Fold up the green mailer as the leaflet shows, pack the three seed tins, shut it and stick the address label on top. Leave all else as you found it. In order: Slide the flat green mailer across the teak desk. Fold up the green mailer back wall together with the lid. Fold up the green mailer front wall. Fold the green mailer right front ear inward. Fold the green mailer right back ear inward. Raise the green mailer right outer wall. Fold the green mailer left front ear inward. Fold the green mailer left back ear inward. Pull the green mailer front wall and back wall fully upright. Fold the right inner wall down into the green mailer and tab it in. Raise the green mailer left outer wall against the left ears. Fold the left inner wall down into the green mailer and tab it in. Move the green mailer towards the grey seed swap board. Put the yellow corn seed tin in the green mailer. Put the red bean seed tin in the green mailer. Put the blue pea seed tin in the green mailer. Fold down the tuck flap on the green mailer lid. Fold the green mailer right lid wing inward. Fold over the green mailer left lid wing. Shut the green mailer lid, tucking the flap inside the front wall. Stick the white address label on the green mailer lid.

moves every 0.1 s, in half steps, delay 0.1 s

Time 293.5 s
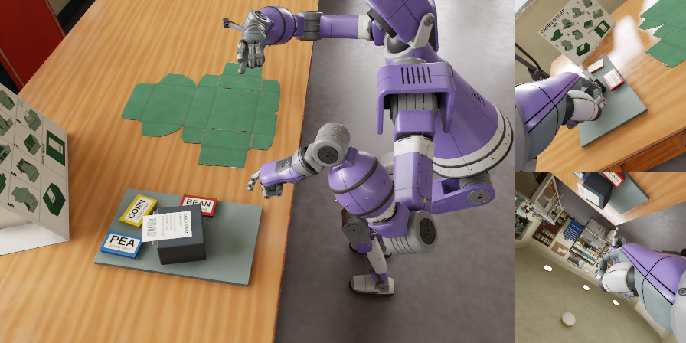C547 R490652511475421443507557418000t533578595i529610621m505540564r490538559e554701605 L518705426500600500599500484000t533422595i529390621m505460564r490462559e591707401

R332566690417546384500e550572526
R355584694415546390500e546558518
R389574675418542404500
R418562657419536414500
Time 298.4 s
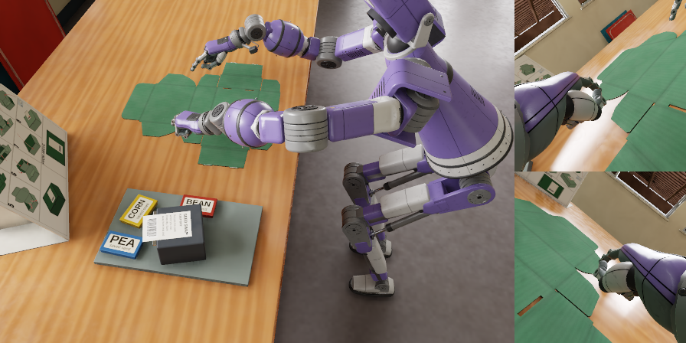C547 R467737596468595497406468490000t533578595i529610621m505540564r490538559e574726609 L455737508475595516582530450000t533422595i529391621m505460564r490462559e532666438

hold
hold
Le502512494
Le503532486
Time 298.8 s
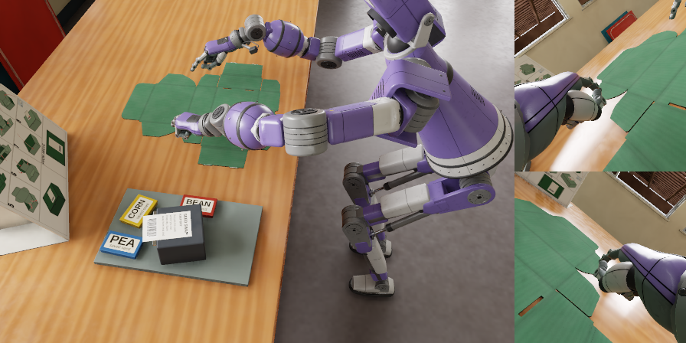C547 R467737597468595497406468490000t533578595i529610621m505540564r490538559e574726609 L455737508474595516581530451000t533422595i529391621m505460564r490462559e532666438

Le505538484
L500502500e507540483
Le507544485
Le509548485
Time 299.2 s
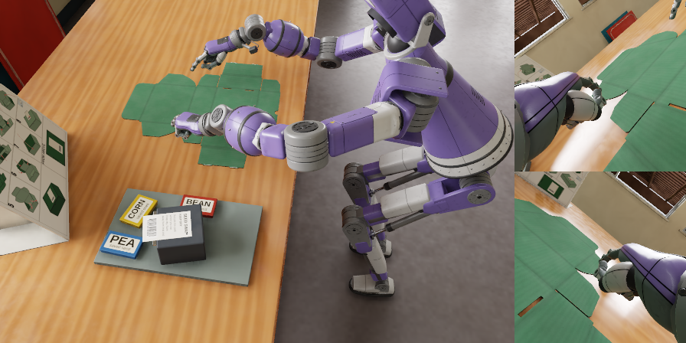C547 R467737597468595497406468490000t533578595i529610621m505540564r490538559e574726609 L455737508474595516582530451000t533422595i529391621m505460564r490462559e534676434

Le507548489
Le509550491
Le509544493
hold
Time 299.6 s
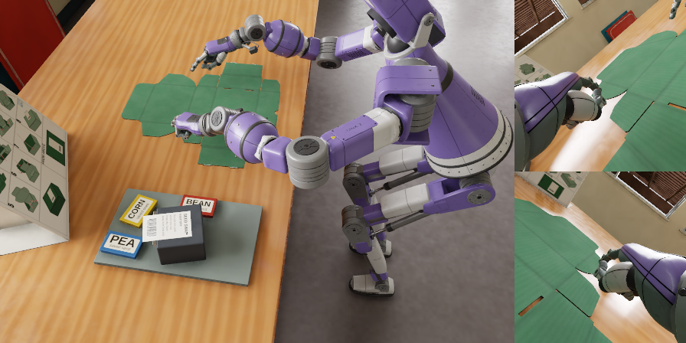C547 R467737597468595497406468490000t533578595i529610621m505540564r490538559e574726609 L455737508474595516581530451000t533422595i529391621m505460564r490462559e535684432

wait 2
L500500500
hold
Re503494512
Re506482528
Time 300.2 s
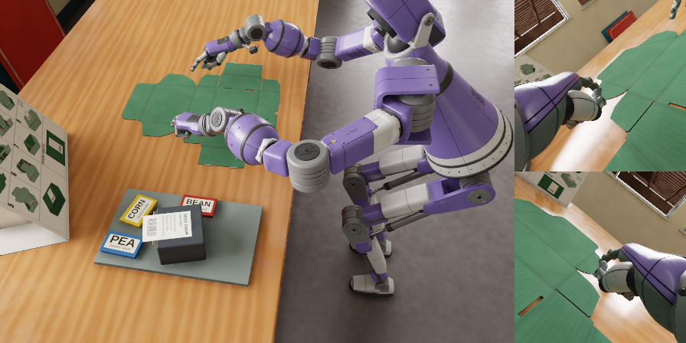C547 R467737597468595497406468490000t533578595i529610621m505540564r490538559e574726609 L455737508474595516581530451000t533422595i529391621m505460564r490462559e536686432

Re507472536
Re507466538
Re507464538
Re504470528
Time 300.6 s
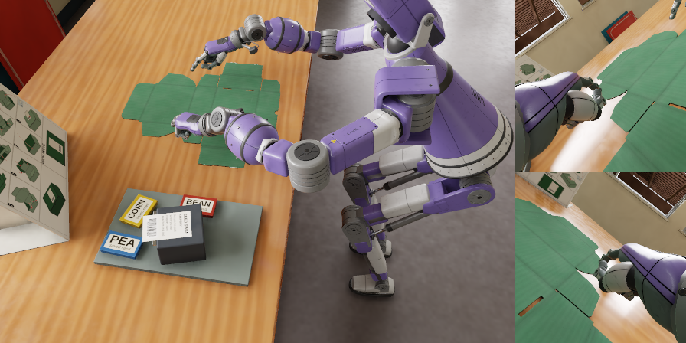C547 R467737597468595497406468490000t533578595i529610621m505540564r490538559e575720616 L455737508474595516581531451000t533422595i529391621m505460564r490462559e536686432

hold
hold
hold
hold
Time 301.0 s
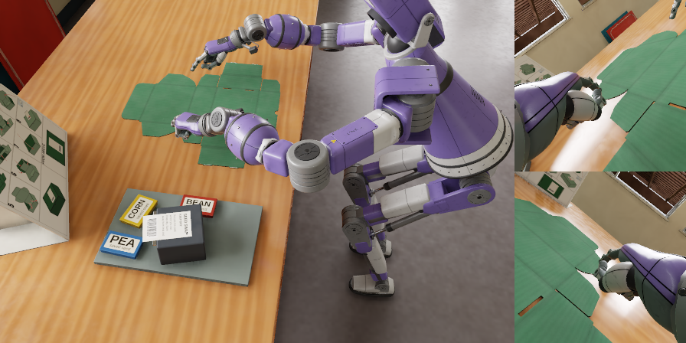C547 R467737597468595497406468490000t533578595i529610621m505540564r490538559e575716619 L455737508474595516581530451000t533422595i529391621m505460564r490462559e536686432

R502528506500502500500 L500528506500502500500e495502508
R505552512 L501552510e491506515
R505548508 L499548508e495510512
R502530504 L500530502e497506508
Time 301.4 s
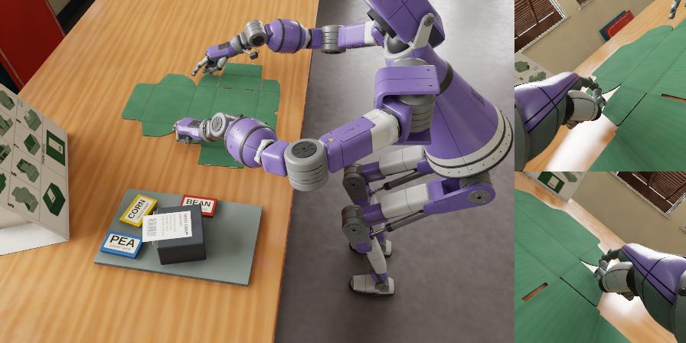C547 R468745598468595497406468491000t533578595i529610621m505540564r490538559e578719619 L455745510474595516581530450000t533422595i529391621m505460564r490462559e534688434

R500518500 L502520500e498500504
R500516500 L500514500e496496504
R500508500 Le498498502
hold
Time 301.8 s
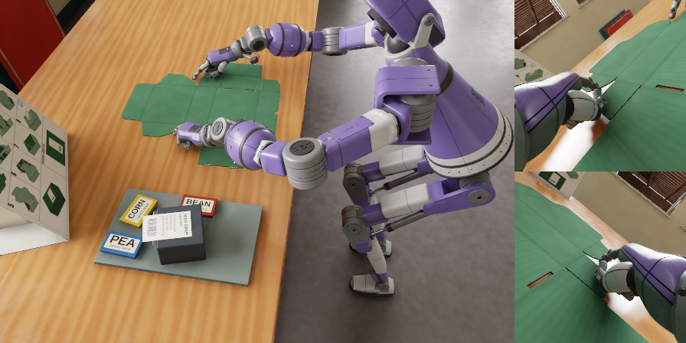C547 R468748598468595497406468491000t533578595i529611621m505540564r490538559e578720619 L455748510474595517581531450000t533422595i529390621m505460564r490462559e534687435

hold
R501504490500498498500i499498501 L505504510498504500500i499501501
R504502480500494498500 L510502519498506498500
R508502473502492496500 L514502521498506498500e491484511
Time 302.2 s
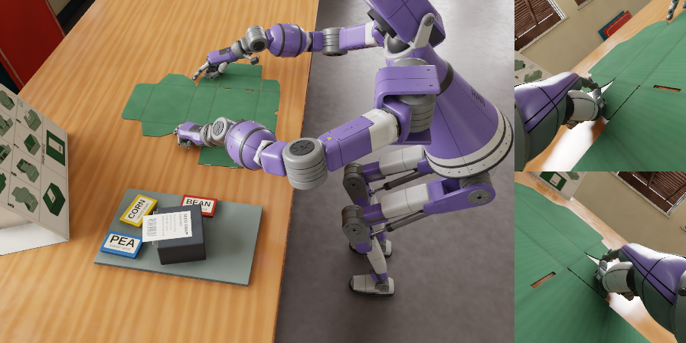C547 R468748596468595496406468490000t533578595i528612621m505540564r490538559e578721618 L456748511474595517580531448000t533422595i528388621m505460564r490462559e534687435

R510500475502492496500i501497501 L515502515498506498500i501503501e494478506
R517500481500490496500 L520500502498508496500e498472498
R523500484502490494500i501496501 L525500488498508494500e503466488
R533498483501488492500i501496501 L534498475495506492500i501504502
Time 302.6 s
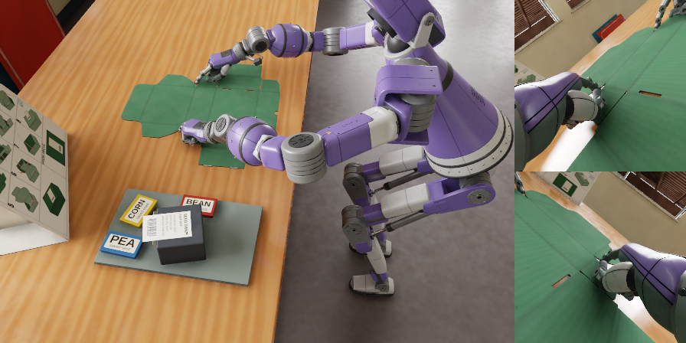C547 R472748592471595495406470483000t533578595i528612621m505540564r490538559e579720619 L461747512477596517578529444000t533422595i528388620m505460564r490462559e533682434

R541498481501486492500 L540496469495508492500
R546498478503482490500 L543496464493510492500i501505502
R546498476503482490500i501496502 L545498464493510491500i500504501
R548498476503482490500 L547498464493510491500
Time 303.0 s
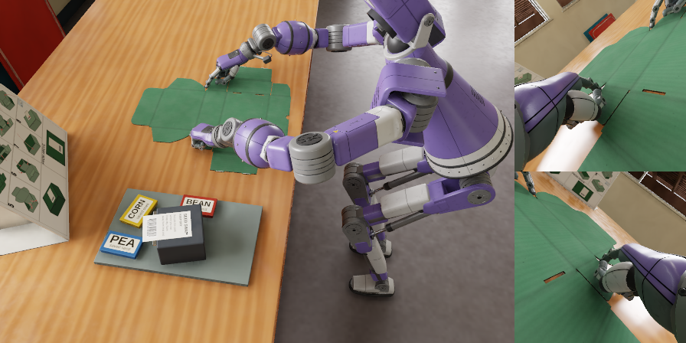C547 R482747587477597494407476472000t533578595i528611621m505540564r490538559e584719623 L470746504483597514575522438000t533422595i530389621m505460564r490462559e538675427

R548498476503482490500 L545498466493510492500i500505502
R548498476503480490500i501495502 L545498464491510491500
R548498474503480490500e509482517 L545498466491510491500i500506502
R548498474505480490500 L547498466493510492500i499506502
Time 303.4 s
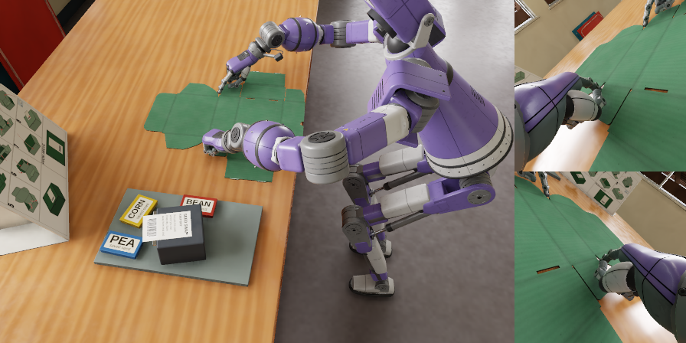C547 R491746582483598493410481461000t533578595i528611621m505540564r490538559e586717626 L479745497488599511572516432000t533422595i530389621m505460564r490462559e542670422

R546498474505478490500i502495501 L547500466493510492500
R546500474503476492500 L547500464494510494500
R546500474504478494500i502495501 L545502466496510496500e536498467
R546502474504478494500 L545502466498510496500i500505502
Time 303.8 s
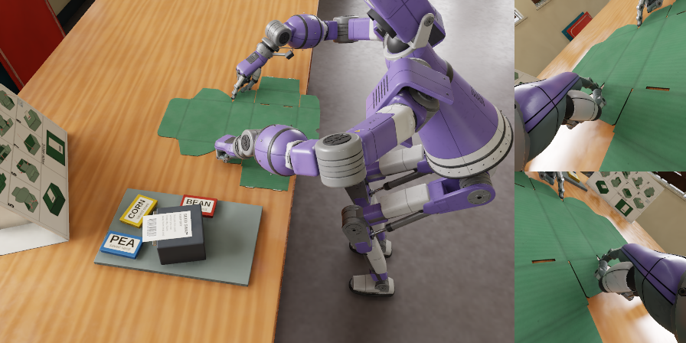C547 R503745576489599493418487445000t533578595i529609621m505540564r490538559e590713630 L491744488492599508566512426000t533422595i529390621m505460564r490462559e551666414

R542504477502480496500 L542504469498508496500
R537504481500482498500i500496501 L534504475498508498500
R527504484500486498500 L527504482
R515504491502492498500i501497502 L515504489i500505501
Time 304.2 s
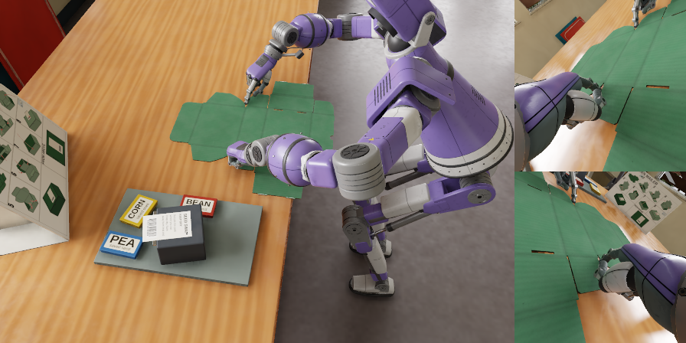C547 R510744572491599492425488435000t533578595i529608621m505540564r490538559e593713631 L498744483493599509563511423000t533422595i529390622m505460564r490462559e557666409

L504504496498502498500
Li500505501
Ri501497501
R500502498 L500498498
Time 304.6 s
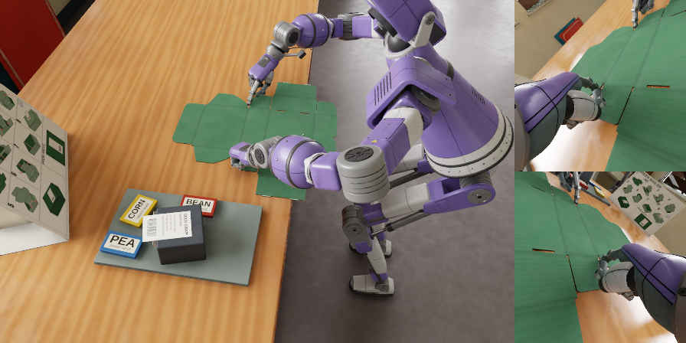C547 R511744571491599492426488434000t533578595i529609622m505540564r490538559e593712632 L499744483493599509562511422000t533422595i529391621m505460564r490462559e559666407

R500484500i501498500 L500472498i500505502
R500464500 L498442498i500503502
R498450500i501500500 L498424500i500498500
R498446500i500502499 L498422502i500496499
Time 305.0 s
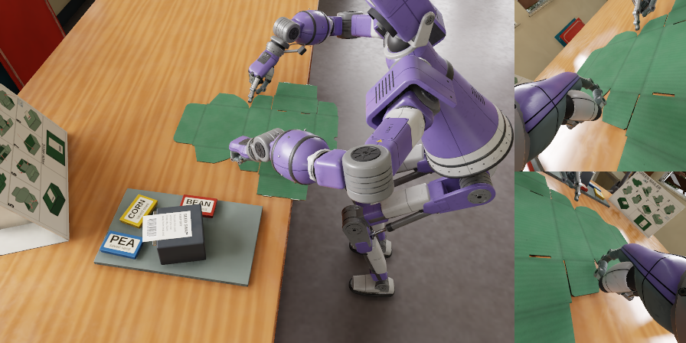C547 R512738571492599493426489434000t533578595i530607622m505540564r490538559e592710632 L499734482493599508562511422000t533422595i529394623m505460564r490462559e562664406

R498448500i499503499 L498424500
R498454500 L500428500i500498499
R500474500 L500458500
R500490500
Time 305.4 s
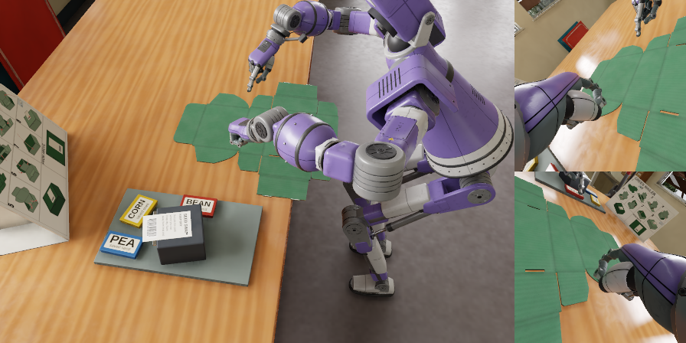C547 R511729571492599493426489434000t533578595i529609621m505540564r490538559e589708632 L499720482493599508562511422000t533422595i529391622m505460564r490462559e565661405

L500500500
L500500500
Rt502497504i493499501m500498505r500499506
Rt510481516i495515493m500501508r500500508
Rt512474519i498515493m501501509r500500508
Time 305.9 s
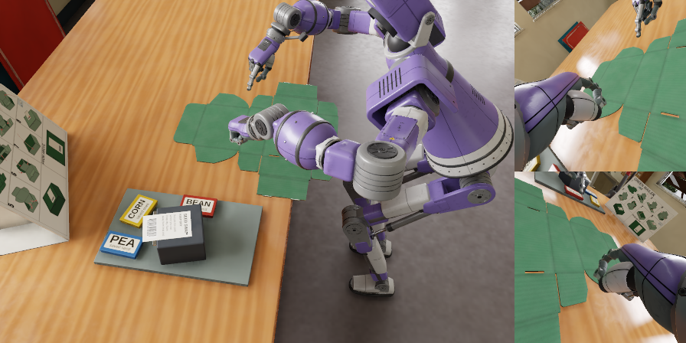C547 R511729571492599493426489434000t534576597i525610621m505539567r490537562e589707633 L499720482494599508562510422000t533422595i529391622m505460564r490462559e565661405

Rt513475514i501513493m500502509r499501509
Rt514470510i502509493m500502509r498502509
Rt514463506i501507494m499503509r499502509
Rt514466502i501508493m499504509r500503509
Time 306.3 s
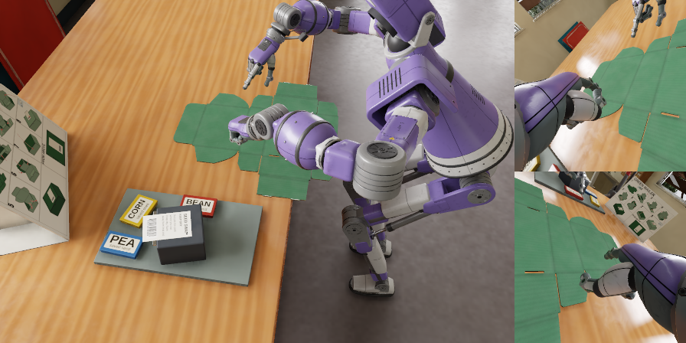C547 R511729571492599493426489434030t552540618i525628611m506542579r488538574e589707633 L499720482494599508562510422000t533422595i529391622m505460564r490462559e565661405

Rt513471496i501510491m500505509r500504509
Rt513476492i501510490m500505509r500505509
Rt513483491i501508491m500506509r500506509
Rt511490492m500507509r500506508
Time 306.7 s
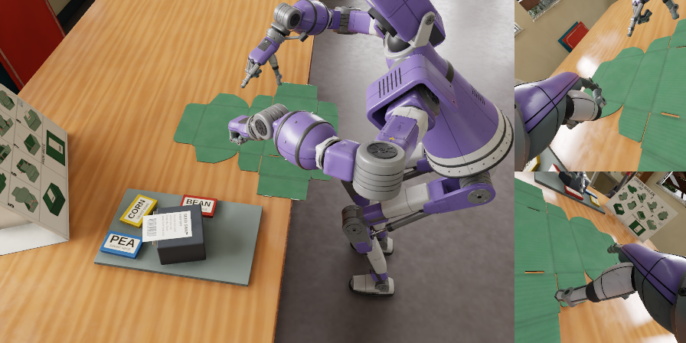C547 R511729571492599493426489434077t570502614i526640600m505548592r489543586e589707633 L499720482494599508562510422000t533422595i529391622m505460564r490462559e565661405

Rt510497493i500502498m500508508r500507508
Rt508500494m500509508r500508508
Rt507502495m500509507r500508507 B499501500
Rt506502495m500510507r499509507 B491503500
